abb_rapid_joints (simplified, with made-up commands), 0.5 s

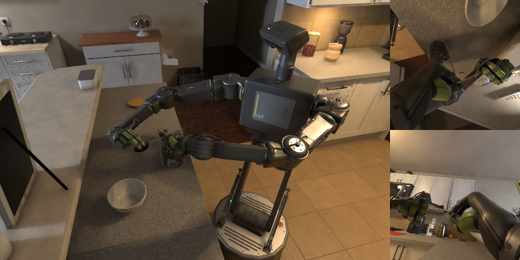R joints 71 59 -87 49 -152 -87 -89, 541 -353 1158, 16 97 -18, 34 12 93, 0, tips 14 41 123, 23 54 124, 5 55 123, -10 43 56, -22 42 51. L joints 84 -13 -72 46 -51 65 -55, 461 -307 1187, -28 -94 20, 22 14 97, 0, tips 17 -49 121, 26 -48 124, 6 -45 122, -9 -40 59, -21 -39 54. Torso joints 474. Camera 1005 161 1727, -69 -42 -60, -52 85 0
T_ROB_R: MoveAbsJ [71.3,59.1,-86.6,48.6,-152.3,-87.3,-89.2], v10, fine, tool0;
T_ROB_R: g_MoveTo 0.0;
T_ROB_R: Set_thumb [14.2,40.6,123.2];
T_ROB_R: Set_index [22.9,54.1,124.3];
T_ROB_R: Set_middle [5.1,54.8,123.5];
T_ROB_R: Set_ring [-10.1,42.9,55.7];
T_ROB_R: Set_little [-22.0,42.3,50.9];
T_ROB_L: MoveAbsJ [84.5,-12.8,-71.9,46.1,-50.8,64.8,-54.7], v10, fine, tool0;
T_ROB_L: g_MoveTo 0.0;
T_ROB_L: Set_thumb [16.8,-49.5,120.5];
T_ROB_L: Set_index [26.4,-48.3,124.3];
T_ROB_L: Set_middle [5.9,-45.4,121.8];
T_ROB_L: Set_ring [-9.4,-39.8,59.4];
T_ROB_L: Set_little [-20.9,-39.3,53.7];
Set_torso [474.0];

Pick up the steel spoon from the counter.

T_ROB_R: MoveAbsJ [71.3,59.1,-86.6,48.5,-152.2,-87.4,-89.1], v10, fine, tool0;
T_ROB_R: Set_thumb [18.0,61.6,113.9];
T_ROB_R: Set_index [20.9,43.9,120.1];
T_ROB_R: Set_middle [5.0,43.8,117.2];
T_ROB_R: Set_ring [-10.3,43.2,55.8];
T_ROB_R: Set_little [-21.7,42.3,50.9];
T_ROB_L: MoveAbsJ [84.5,-12.8,-71.9,46.2,-50.8,64.8,-54.6], v10, fine, tool0;
T_ROB_L: g_MoveTo 16.5;
T_ROB_L: Set_thumb [15.1,-30.5,124.5];
T_ROB_L: Set_index [24.9,-63.1,125.5];
T_ROB_L: Set_middle [6.8,-62.8,125.2];
T_ROB_L: Set_ring [-9.4,-39.8,64.5];
T_ROB_L: Set_little [-21.2,-39.2,57.4];
